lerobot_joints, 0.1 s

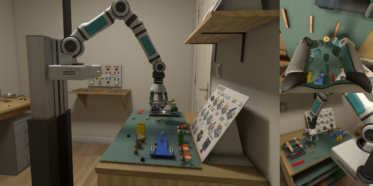R joints -13 45 105 -1 30 55, 562 112 964, 0 -1 -100, 74 -67 0, 36, tips 0 -26 147, 24 -8 146, 16 21 146, -16 21 147, -25 -8 147. Torso joints 861. Base. Camera 600 -1149 1245, -12 98 -15, 99 12 1
{"j1.pos": -12.6, "j2.pos": 45.3, "j3.pos": 104.9, "j4.pos": -0.7, "j5.pos": 29.8, "j6.pos": 55.2, "grip.pos": 23, "thumb_x.pos": 0.0, "thumb_y.pos": -26.4, "thumb_z.pos": 146.8, "index_x.pos": 24.3, "index_y.pos": -7.8, "index_z.pos": 146.1, "middle_x.pos": 15.6, "middle_y.pos": 20.7, "middle_z.pos": 146.3, "ring_x.pos": -15.5, "ring_y.pos": 20.8, "ring_z.pos": 146.7, "little_x.pos": -24.9, "little_y.pos": -8.2, "little_z.pos": 146.8, "t1.pos": 860.7, "forward.pos": 0.0, "left.pos": 0.0, "turn_left.pos": 0.0}

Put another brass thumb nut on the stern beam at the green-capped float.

{"j1.pos": -12.5, "j2.pos": 46.2, "j3.pos": 104.5, "j4.pos": -0.3, "j5.pos": 29.4, "j6.pos": 54.8, "grip.pos": 23, "thumb_x.pos": 0.0, "thumb_y.pos": -26.5, "thumb_z.pos": 146.2, "index_x.pos": 24.4, "index_y.pos": -7.9, "index_z.pos": 146.1, "middle_x.pos": 16.0, "middle_y.pos": 20.5, "middle_z.pos": 146.3, "ring_x.pos": -15.5, "ring_y.pos": 20.9, "ring_z.pos": 146.6, "little_x.pos": -24.9, "little_y.pos": -8.1, "little_z.pos": 146.8, "t1.pos": 860.5, "forward.pos": -0.1, "left.pos": -0.1, "turn_left.pos": 0.0}
